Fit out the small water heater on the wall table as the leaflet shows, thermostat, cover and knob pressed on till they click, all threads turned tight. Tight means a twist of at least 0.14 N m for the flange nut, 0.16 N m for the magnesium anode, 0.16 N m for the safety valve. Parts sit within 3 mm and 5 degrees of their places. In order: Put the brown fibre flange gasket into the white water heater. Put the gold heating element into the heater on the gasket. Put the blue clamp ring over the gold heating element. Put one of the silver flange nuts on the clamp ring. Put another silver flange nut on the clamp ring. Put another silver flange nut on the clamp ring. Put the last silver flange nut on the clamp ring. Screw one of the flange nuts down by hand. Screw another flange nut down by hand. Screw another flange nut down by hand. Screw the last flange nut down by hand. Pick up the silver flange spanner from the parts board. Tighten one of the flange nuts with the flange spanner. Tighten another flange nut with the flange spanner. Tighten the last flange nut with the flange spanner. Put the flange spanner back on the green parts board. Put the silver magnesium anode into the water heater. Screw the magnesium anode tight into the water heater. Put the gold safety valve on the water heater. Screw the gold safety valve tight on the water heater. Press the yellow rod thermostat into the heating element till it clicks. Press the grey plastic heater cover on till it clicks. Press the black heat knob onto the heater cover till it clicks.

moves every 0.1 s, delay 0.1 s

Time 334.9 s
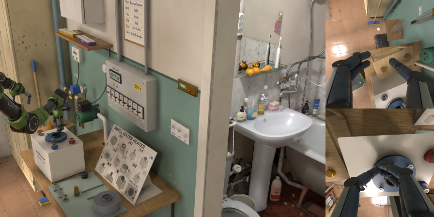C523 R348741727501600498558498419000t500494643i512503644m488506646e339685629 L283720772510594533591478535041t500530646i512472646m488471647e248702667

R500500499t500498500i500504501m500501499
R500499499502517500500t500493502i500509502m500506500
R500498499501503500500t500491502i500510502m500508501
R500497499501498500500t500491503
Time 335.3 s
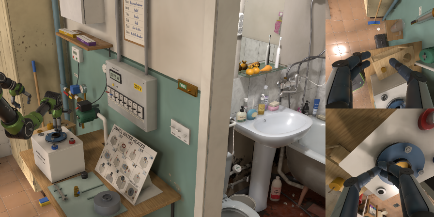C523 R348741728500600499509499400000t500493643i512506645m488507645e335689625 L283720772510594533591478535041t500530646i512472646m488471647e248702668

Rm500504501
Rt500498501
Ri500501500
Rt500501500
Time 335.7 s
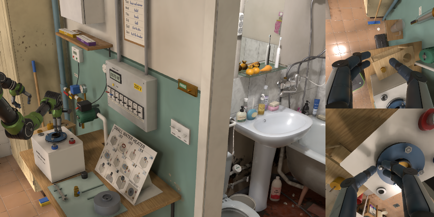C523 R348741728500600500511500401012t500484646i512513647m488514646e335689625 L283720772510594533591478535041t500530646i512472646m488471647e248702667

hold
R500500499500496500500
R500500498500478500500
R499500497500456500500
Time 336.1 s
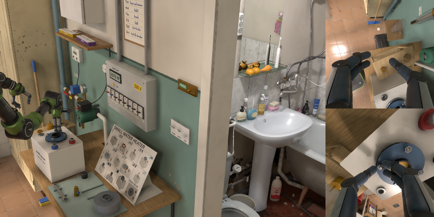C523 R348741728500600500512500401012t500485646i512514647m488514646e335689625 L283720772510594533591478535041t500530646i512472646m488471647e248702667

R499499498500439500500
R499498499500430501500
R499499499500427501500
R499499499501426502500t500505499i500496500m500497500
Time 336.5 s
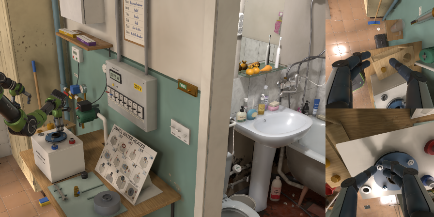C523 R348741727501600499562498422011t500485646i512514647m488513646e339685629 L283720772510594533591478535041t500530646i512472646m488471647e248702667

R499500499500426502500t500506500i500495500m500496500
R499500498500430502500m500495500
R499499497500451502500t500499500i500495500m500495500
R499500496500478502500i500495500m500501500
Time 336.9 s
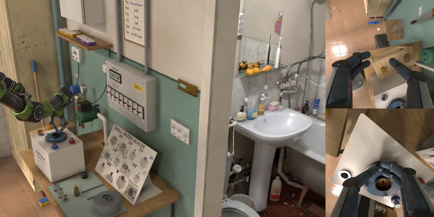C523 R348741728502600500600498491005t500489646i512510647m488511647e344672643 L283720772510594533591478535041t500530646i512472646m488471647e248702667

R500501497500514501500i500495500m500501500
R501500498500543500500t500510497i500496498m500494498
R500500498500563499500t500518492i500491494m500488495
R500500498500572500500t500522490i500488493m500484493
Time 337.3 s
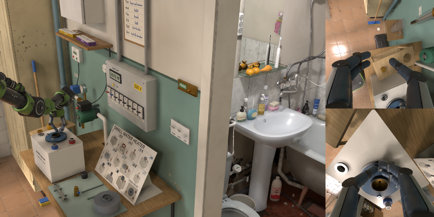C523 R348742727500600500600500495003t500488645i512505646m488510646e344671643 L283720772510594533591478535041t500530646i512472646m488471647e248702667

R501500498500575500500t500515492i500494496m500489495
R502501498501576500500t500510496i500498499m500492497
R503501498501576500500t500506497i500500501m500498499
R502501498502572500500t500504499m500499500
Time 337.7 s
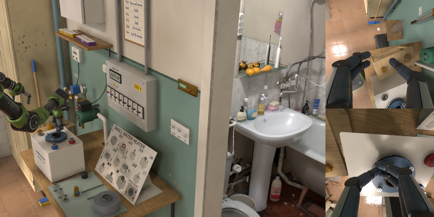C523 R348741727501600498566498425000t500496642i512501643m488503644e340684631 L282720772511594533591477535041t500530646i512472646m488471647e248702667

R501500499502551500500t500501500i500503502m500502501
R500500499502527499500t500495502i500509503m500507502
R500499498501508499500t500491502i500512503m500510502
R500499497500496499500t500490502i500512503
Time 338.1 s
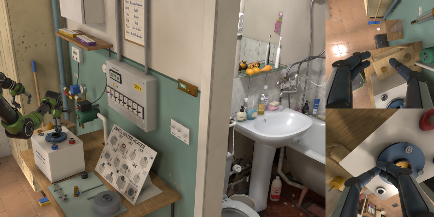C523 R348741728500600499510499401000t500494644i512502644m488505645e335689625 L283720772510594533591478535041t500530646i512472646m488471647e248702667

R500499497500476500500i500513503m500506501
R499500497500454500500t500497500i500511503
R499498498500438501500i500503501
R499498499501430501500
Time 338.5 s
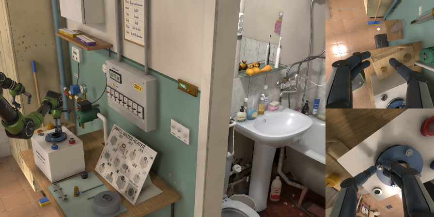C523 R348741727501600499529499404013t500485645i512515647m488514647e337688626 L283720772510594533591478535041t500530646i512472646m488471647e248702667

R500499499501427501500
R500499499501426502500t500503501i500495500m500497501
R499499499500426502500t500504500i500494499m500496500
R499500499500430502500t500505500i500494499m500495500
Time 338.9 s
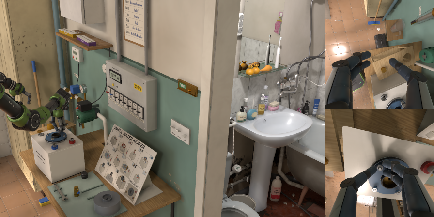C523 R348741727502600499588498453012t500485645i512514647m488513647e342680635 L283720772510594533591478535041t500530646i512472646m488471647e248702667

R499499498500451502500t500506500i500494500m500494500
R499499497500478501500t500500499i500495500m500499500
R499500497500514500500t500499500i500495500
R500501498500543500500t500505498i500498499m500494498
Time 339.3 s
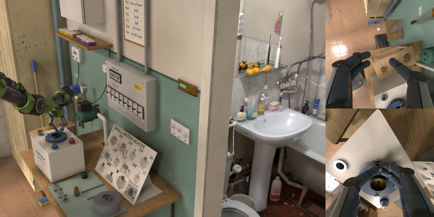C523 R348741727500600500599500511003t500489646i512507647m488510648e345667647 L283720772510594533591478535041t500530646i512472646m488471647e248702667

R500500498500563500500t500507498i500498499m500493498
R500500498500572500500i500500499
R500500498501575500500i500499499m500495498
R500500499501576500500
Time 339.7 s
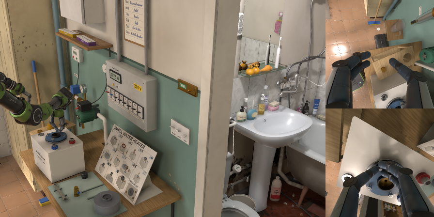C523 R348742727501600499591498458000t500490645i512505646m488508647e342679636 L283720772510594533591478535041t500530646i512472646m488471647e248702667

R501500499502576500500
R501500499502572500500
R500499499503551500500t500503498i500502500m500500499
R499498499502527500500t500498500i500506501m500504500
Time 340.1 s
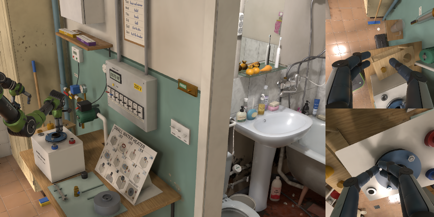C523 R348742728500600498531498405000t500490645i512505645m488506646e337687627 L283720772510594533591478535041t500530646i512472646m488471647e248702667

R499497499502508500500t500495500i500509501m500507500
R500497498501500500500t500494501i500509501m500507501
hold
Ri500502501
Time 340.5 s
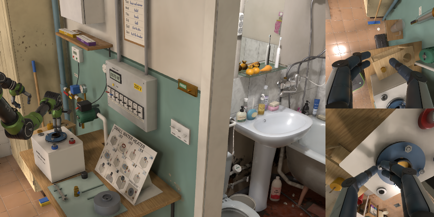C523 R348741728500600500509500400009t500486645i512512646m488512646e335689625 L283720772510594533591478535041t500530646i512472646m488471647e248702667

R500498499500499499500
hold
hold
R500499498
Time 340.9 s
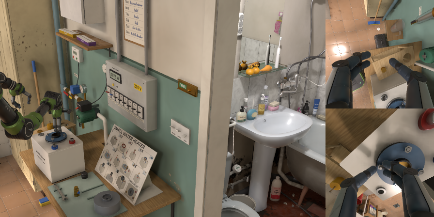C523 R348741728500600500511500401013t500485645i512514647m488514647e335689625 L283720772510594533591478535041t500530646i512472646m488471647e248702667

R500499498500488500500
R500499497500466501500
R500499498500446501500
R499499498500433501500
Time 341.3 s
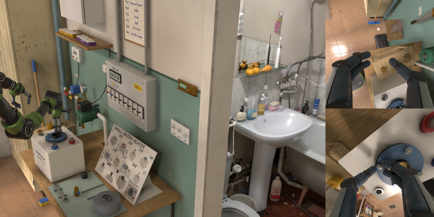C523 R348741727501600499522499403013t500485645i512514647m488514647e336688625 L283720772510594533591478535041t500530646i512472646m488471647e248702667

R499499500501429501500
R499499499501427502500
R499499499501426502500t500505500i500494499m500496500
R499499498500426502500i500494500
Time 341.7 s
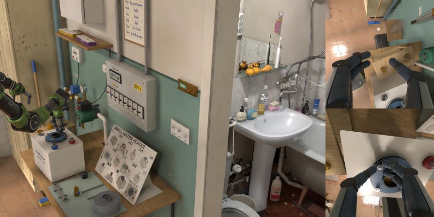C523 R348741727502600499583498444012t500485645i512514647m488514646e341682633 L283720772510594533591478535041t500530646i512472646m488471647e248702667

R499500498500439502500t500505500i500494500m500495500
Rt500501500i500495500m500495500
R499500497500496501500t500504498i500497498m500498499
R500500498500530500500t500506497i500497498m500496498
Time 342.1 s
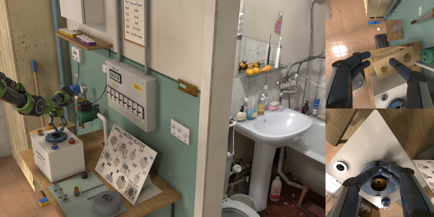C523 R348742727500600500599500510004t500488646i512508647m488510647e345667646 L283720772510594533591478535041t500530646i512472646m488471647e248702667

R500500498500555500500t500507498i500497499m500495498
R500500498500568500500t500505498
R500499498501574500500
R500500498501576500500t500505498m500497499
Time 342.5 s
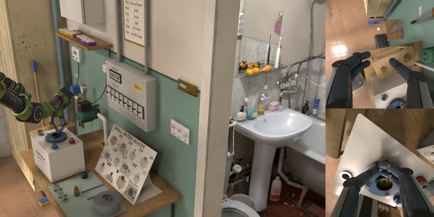C523 R348742727501600499595499468000t500490645i512505645m488508646e343677638 L283720772510594533591478535041t500530646i512472646m488471647e248702667

R500500498501576501500
R500500498502576500500
R500500499502563500500t500503499i500501500m500499500
R500499499503539500500t500499500i500505501m500503500
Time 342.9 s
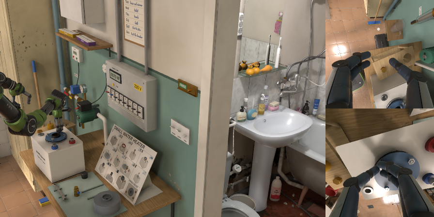C523 R348741727500600498540498409000t500491644i512503645m488507646e338687627 L283720772510594533591478535041t500530646i512472646m488471647e248702667

R500498498502517500500t500495501i500510502m500506501
R500497498501503500500t500494501i500511502m500507501
R499497498501486500500t500494501i500510501
R499498499500464500500i500504500
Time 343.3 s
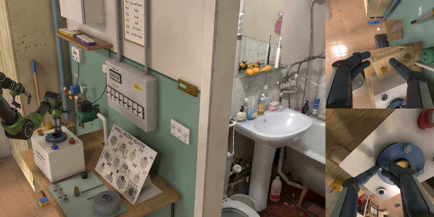C523 R348741727500600499509500400006t500487645i512510646m488511646e335689624 L283720772510594533591478535041t500530646i512472646m488471647e248702667

R499498499500445500500t500499500
R499498499500433500500
R500498499501428501500
R499499499501427502500
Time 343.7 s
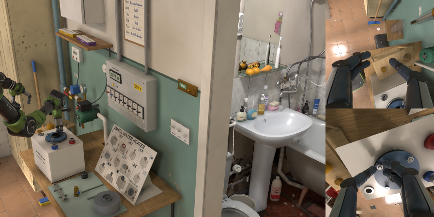C523 R348741727501600498554498416012t500484646i512514647m488513646e338686628 L283720772510594533591478535041t500530646i512472646m488471647e248702667

R500499499501426502500t500505500i500495500m500495500
R499500499500426502500m500495500
R499499498500439502500t500505500i500495500m500495500
R498499497t500500499i500495500m500495500
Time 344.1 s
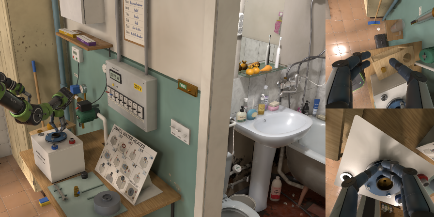C523 R348742727502600500598498482007t500487646i512512647m488511647e343675640 L283720772510594533591478535041t500530646i512472646m488471647e248702667

R499500497500496501500t500499500i500495500m500499500
R500500498500530500500i500495500
R500500498500555500500t500507498i500497498m500494498
R500500498500569500500t500509497i500497498m500494498
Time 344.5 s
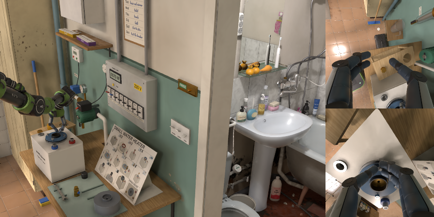C523 R348742727501600500600499503003t500487645i512506647m488509647e344670645 L283720772510594533591478535041t500530646i512472646m488471647e248702667

R500500498501574501500t500507498i500499499
R500500499501576501500m500496498
R500500499501576500500
R500500499501576500500
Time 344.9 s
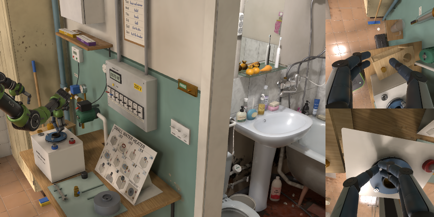C523 R348742727501600499574499433000t500490645i512505645m488507646e341683632 L283720772511594533591478535041t500530646i512472646m488471647e248702667

R500499499502562500500t500502499m500499500
R500498499503539500500t500500499m500501501
R499497498503517500500t500498500i500502500m500502501
R499497499502504500500t500497500i500504500m500504500
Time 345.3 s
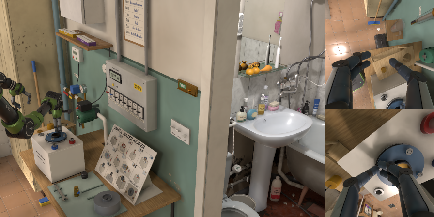C523 R348741727500600499513499401000t500490645i512504645m488506646e336688625 L283720772510594533591478535041t500530646i512472646m488471647e248702667

R499497499501490500500t500496500i500505500m500505500
R499498499500475500500t500497500i500505500m500505500
R500500498500461500500t500504500i500498501m500496500
R500501498500453500500t500503500i500498501m500496500
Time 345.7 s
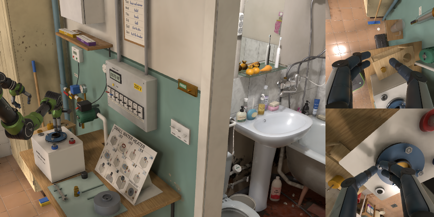C523 R348741727500600500518500402007t500486645i512509645m488511646e336689625 L283720772510594533591478535041t500530646i512472646m488471647e248702667

R500501499501459500500t500504501
Rt500499500m500498500
R500500499501498501500t500504498i500497498m500497498
R500500499500522500500m500497499
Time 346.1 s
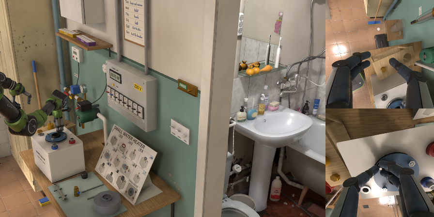C523 R348741727500600500559500419001t500489645i512508647m488507646e339686628 L283720772510594533591478535041t500530646i512472646m488471647e248702667

R500500498500538500500t500505499i500496499m500496499
R500500498500547500500t500504499
R500499499501541500500t500503500i500498500m500499500
R500499499t500499500i500503500m500503500
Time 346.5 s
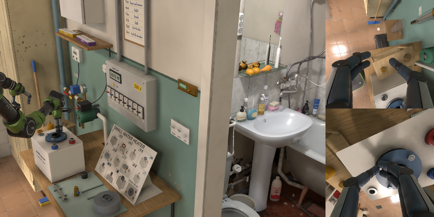C523 R348741727500600499531499405000t500491645i512505646m488505646e337688626 L283720772510594533591478535041t500530646i512472646m488471647e248702667

R500498499501510500500t500495501i500508501m500507501
R499497498500500500500t500494501i500509501m500508501
R500497498500497500500i500508501
Ri500504500
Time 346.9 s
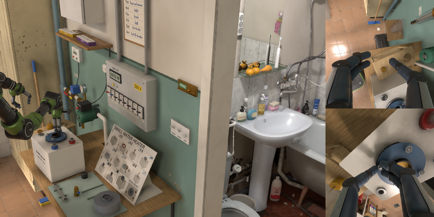C523 R348741728500600500511500401006t500487645i512511646m488510647e335689624 L283720772510594533591478535041t500530646i512472646m488471647e248702667

Rt500499500i500501500
hold
hold
R500493498501498500500
R499487498502495500500
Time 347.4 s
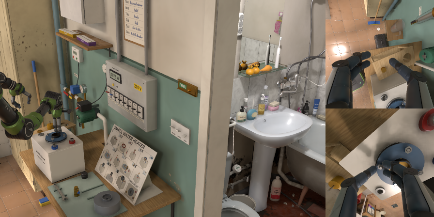C523 R348741727500600500513500401012t500485646i512514646m488514647e335689624 L283720772510594533591478535041t500530646i512472646m488471647e248702667

R499482497504487499500
R497482495505478498500
R493485492506467497500
R489488489507459497500
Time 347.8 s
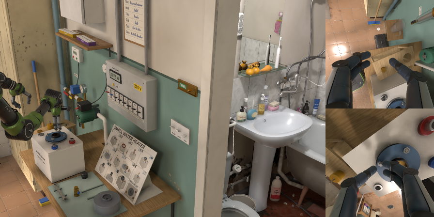C523 R348736727501600503524503403012t500485646i512514646m488514647e336690623 L283720772510594533591478535041t500530646i512472646m488471647e248702667

R485492486506453496500
R483495485504450496500
R482497485502449496500
R482498485500449496500
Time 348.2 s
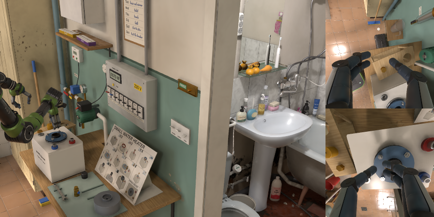C523 R344734724502599510567506426012t500485646i512514647m488514647e337691621 L283720772510594533591478535041t500530646i512472646m488471647e248702667

R482498484498449496500
R482499484496449497500
R484503486494451498500
R487506489492455498500
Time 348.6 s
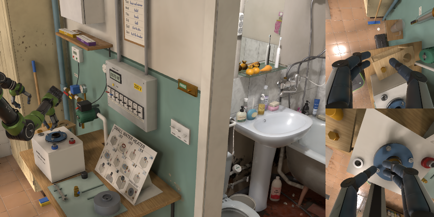C523 R338733719501599510596501473012t500485646i512514647m488514647e337689624 L283720772510594533591478535041t500530646i512472646m488471647e248702667

R491509493492463499500
R495510495493472500500
R497508497495483500500
R499504497497491500500
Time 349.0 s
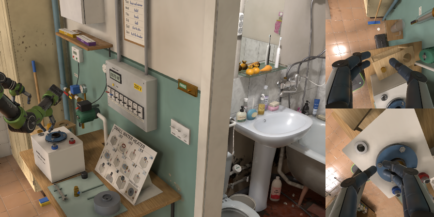C523 R334736716500600503598499517012t500485646i512514647m488514647e337683632 L283720772510594533591478535041t500530646i512472646m488471647e248702667

hold
hold
hold
hold
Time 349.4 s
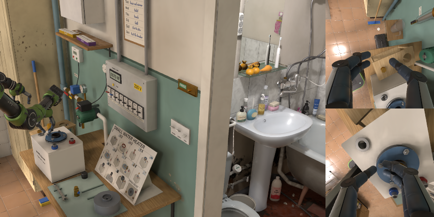C523 R334737716500600500597500525012t500485646i512514647m488514647e337681635 L283720772510594533591478535041t500530646i512472646m488471647e248702667

hold
hold
R500500499
R500500499
hold
R500499499
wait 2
R500501498
R501503498
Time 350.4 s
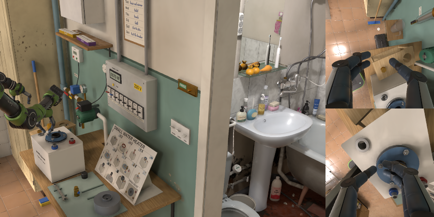C523 R334737716500600500597500525012t500485646i512514647m488514647e337681635 L283720772510594533591478535041t500530646i512472646m488471647e248702667

R501507498
R501510498t500505500i500496500m500495500
R500509498501502500500i500495500m500494500
R500506499501503500500t500506500i500495500m500494500
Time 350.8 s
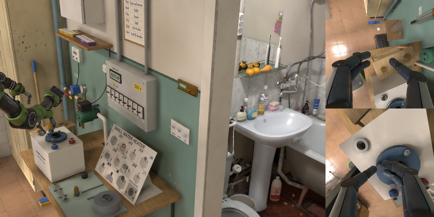C523 R334740716500600500597500525011t500486646i512513647m488513647e337681635 L283720772510594533591478535041t500530646i512472646m488471647e248702667

R500503498500505500500t500501500i500495500m500494500
R500502498500508500500i500495500m500499499
R500502499500526500500t500502499i500498500m500497499
R500502499500546500500t500510496i500495498m500491496
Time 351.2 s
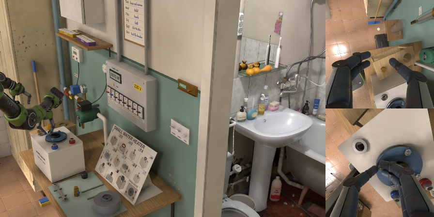C523 R334741716500600500598500520004t500488646i512508647m488510648e337681634 L283720772510594533591478535041t500530646i512472646m488471647e248702667

R500502499500563500500t500518492i500491495m500485494
R500501499501571501500t500523488i500487493m500480491
R501500499501574501500i500488493
R502501499501574500500t500517491i500493496m500485493
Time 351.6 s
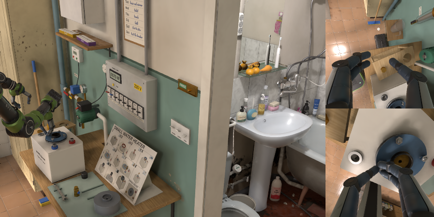C523 R334741717501600499593499464000t500492644i512502644m488507647e336688625 L283720772511594533591478535041t500530646i512472646m488471647e248702667

R502502499501574500500t500512494i500493497
R501502498501570500500
R501501498502550500500t500507497i500498499m500492496
R500500498502526500500t500497501i500506502m500501499
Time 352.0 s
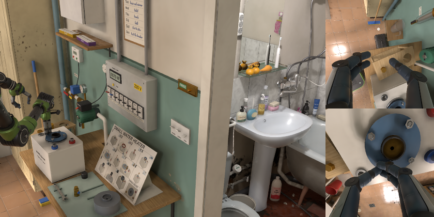C523 R334741717500600499538499408000t500496642i512501644m488506646e331694616 L283720772510594533591478535041t500530646i512472646m488471647e248702668

R500499498501508500500t500490503i500512503m500508500
R500498498500496500500t500488503m500509501
R499499498500475500500t500488503i500510502m500510501
R499499498500454500500t500494501i500506501m500507501
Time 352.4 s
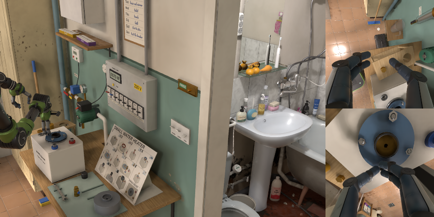C523 R335740717500600500518500402004t500489645i512509646m488510646e330695614 L283720772510594533591478535041t500530646i512472646m488471647e248702668

R499499498500438500500t500499500i500502500m500502500
R499498498501430500500m500499500
R500498499501427501500t500502500
R499499499501426501500t500504500i500496500m500496500
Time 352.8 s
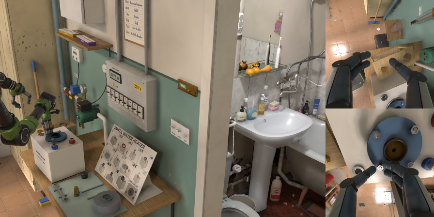C523 R334741716501600499568499427014t500484645i512514646m488516646e333693619 L283720772510594533591478535041t500530646i512472646m488471647e248702668

R499500499500426502500t500505500m500495500
R499500498500430502500t500505500i500496500
R499500498500450502500t500500499i500495500m500495500
R499500497500478501500t500499500m500501500
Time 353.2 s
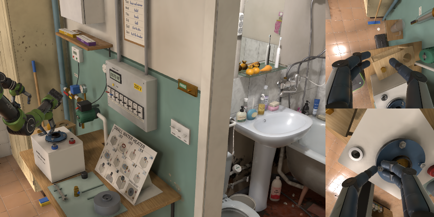C523 R334741717501600501600499500007t500487646i512511646m488511647e337685631 L283720772510594533591478535041t500530646i512472646m488471647e248702667

R500501498500514500500i500495500m500501500
R500500499500544500500t500501500i500500499m500498500
R500500499500563500500t500507497i500496498m500493498
R500499499500571501500t500512495i500494497m500489496
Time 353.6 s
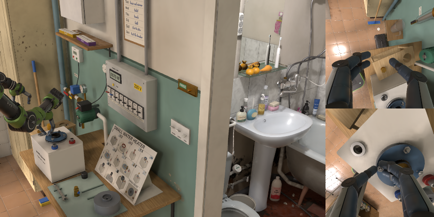C523 R334741717501600500600499503006t500486646i512506646m488511647e337684631 L283720772510594533591478535041t500530646i512472646m488471647e248702667

R500499499500574501500t500515493i500491496m500487494
R500499499501575501500t500515493i500491496m500486494
R501499498501575500500t500516492m500484492
R501500498502571500500t500512495i500497499m500487494
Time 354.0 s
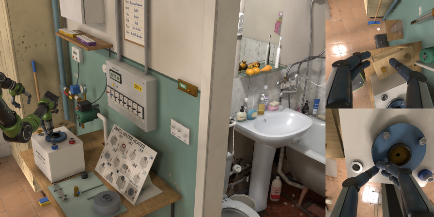C523 R334741717500600499572499430000t500491644i512500643m488510647e334692620 L283720772510594533591478535041t500530646i512472646m488471647e248702667

R501500499502550500500t500501500i500500501m500499500
R500500499502526500500t500490503i500510502m500512504
R500499499501508499500t500491503i500511502
R500498498500496499500i500511502
